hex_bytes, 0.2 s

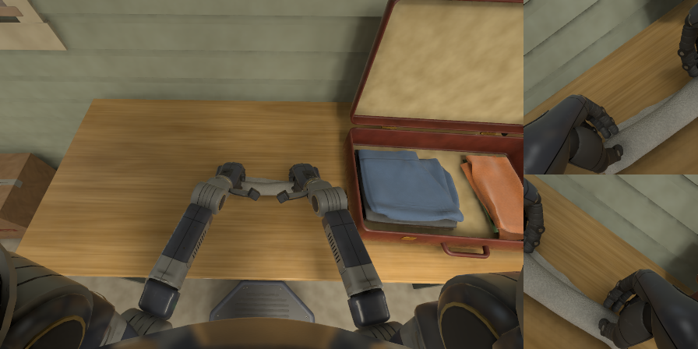R 106 716 375, -14 98 16, -9 -17 98, 17, tips 16 32 123, 21 63 125, 4 66 125, -13 62 122, -28 64 109. L -70 718 379, 14 98 13, -11 15 -98, 16, tips 15 -32 124, 21 -62 125, 4 -64 126, -13 -61 122, -28 -64 109. Base. Head 1 60. Camera 1561, 0 87 50, 100 0 0

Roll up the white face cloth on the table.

8057CF7FD7EA7FD7FBDCB8008008008007EA8058007FA8058007D27F47FF7D8800808824800812805801FD780F7677D78008617F180082B7E780080E8007FF81D800800800800800800
